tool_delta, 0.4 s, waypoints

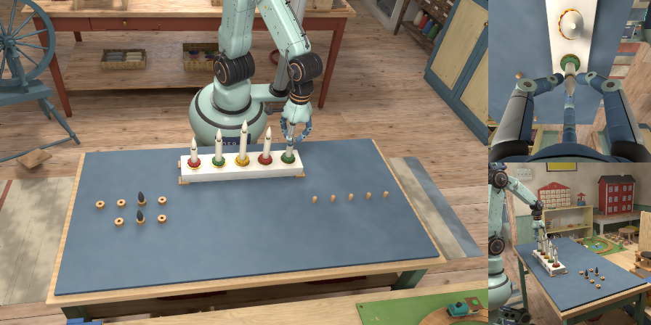R 202 771 930, 1 100 0, 36 0 93, 23, tips 0 -19 147, 17 10 146, -18 9 146. Base. Camera 913, 4 69 72, 100 -6 0

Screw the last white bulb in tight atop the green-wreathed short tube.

R500500500500500411491t500505500i496498500m504498500
